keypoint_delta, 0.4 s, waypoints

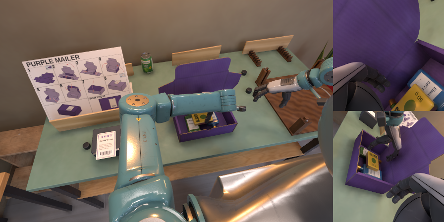R 396 564 449, 3 100 8, -92 0 40, 83, tips 15 -2 125, 22 96 125, 5 96 125. L 139 625 452, -13 99 -2, 18 1 -98, 83, tips 16 2 124, 21 -96 125, 4 -96 125. Base. Camera 1517, -3 81 59, 100 4 0

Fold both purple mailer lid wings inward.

R500500500504500499496500502t500499500i500500500m500500500 L438466472477499504528501507t500500500i500500500m500500500 B500500500
